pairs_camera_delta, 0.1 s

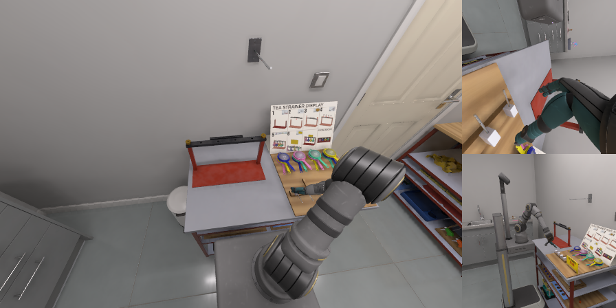R 332 161 706, -7 14 99, -99 9 -8, 81, tips 13 -10 103, 18 89 104, 4 90 105. Base. Head -8 47. Camera 1554, 0 -68 -73

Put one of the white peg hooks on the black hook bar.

position x=+0 y=+6 z=+6 grip=-9 thumb thumb_x=+0 thumb_y=+13 thumb_z=+1 index index_x=+0 index_y=-8 index_z=+1 middle middle_x=+0 middle_y=-9 middle_z=+0
